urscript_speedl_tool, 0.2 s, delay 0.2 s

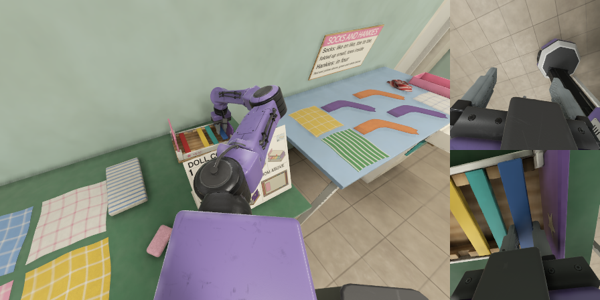R -21 614 699, 0 100 0, 92 0 40, 27. L -253 337 -534, 0 100 0, 7 0 100, 94. Base. Head -86 48. Camera 688, 0 74 67, 100 0 0

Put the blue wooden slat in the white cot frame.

speedl(in_tool([0.000, 0.000, 0.037, 0.00, 0.00, 0.00]), a=5) # right
rq_move(198) # right
speedl(in_tool([0.000, 0.000, 0.000, 0.00, 0.00, 0.00]), a=5) # left
rq_move(0) # left
set_base([0.000, 0.000, 0.00])
set_head([0.00, 0.00])
